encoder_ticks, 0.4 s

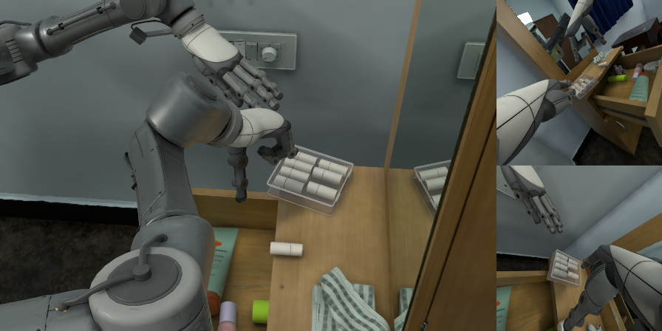R joints 98 11 -89 101 47 -66 73, 536 272 743, 19 -7 -98, 66 75 7, 73, tips 9 -10 133, 16 110 135, 6 47 80, -10 44 71. L joints -16 51 32 126 86 -72 -24, 443 489 676, 21 -16 -96, -80 54 -27, 38, tips 30 -105 101, 28 -152 108, 5 -165 110, -19 -156 105. Torso joints 451. Camera 594 -451 1547, -8 67 -74, 99 10 -2
3164,2170,1041,3198,2586,1300,2881,73,9,-10,133,16,110,135,6,47,80,-10,44,71,1867,2629,2412,3478,3031,1230,1777,38,30,-105,101,28,-152,108,5,-165,110,-19,-156,105,451

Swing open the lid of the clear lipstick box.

3166,2165,1028,3169,2583,1354,2806,73,9,-10,133,17,112,134,6,47,80,-10,44,71,1858,2568,2372,3466,3049,1260,1692,38,30,-105,101,29,-155,104,5,-165,111,-19,-156,105,452
